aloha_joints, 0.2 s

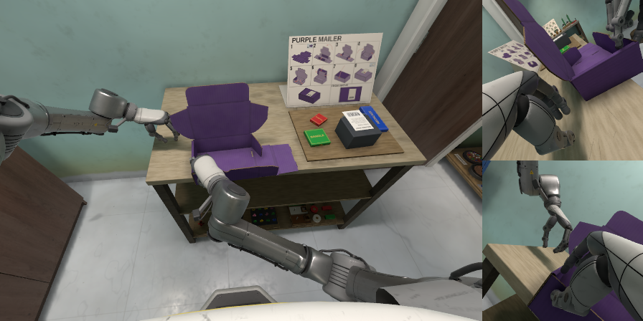R joints 14 9 -58 106 -32 -52 52, 535 100 893, 48 24 -84, 76 36 54, 17, tips 15 31 133, 16 80 135, 7 47 73, -11 44 65. L joints 75 44 -125 50 16 57 61, 713 217 883, -3 -25 -97, -14 96 -24, 26, tips 15 -29 134, 25 -71 135, 7 -72 136, -11 -72 131. Torso joints 785. Base. Head -5 52. Camera 127 -6 1477, 61 -6 -79, -9 -100 0
[1.314, 0.760, -2.185, 0.879, 0.282, 0.997, 1.071, 0.25, 0.015, -0.029, 0.134, 0.025, -0.071, 0.135, 0.007, -0.072, 0.136, -0.011, -0.072, 0.131, 0.241, 0.159, -1.010, 1.849, -0.565, -0.904, 0.907, 0.16, 0.015, 0.031, 0.133, 0.016, 0.080, 0.135, 0.007, 0.047, 0.073, -0.011, 0.044, 0.065, 0.785, 0.000, 0.000, 0.000, -0.092, 0.915]

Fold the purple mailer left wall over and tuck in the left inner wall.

[1.319, 0.703, -2.182, 0.858, 0.280, 0.985, 1.100, 0.25, 0.015, -0.029, 0.134, 0.025, -0.071, 0.135, 0.007, -0.072, 0.136, -0.011, -0.072, 0.131, 0.249, 0.156, -1.011, 1.832, -0.540, -0.918, 0.900, 0.02, 0.015, 0.032, 0.133, 0.018, 0.071, 0.134, 0.007, 0.047, 0.074, -0.011, 0.044, 0.066, 0.785, 0.000, 0.000, -0.001, -0.091, 0.915]
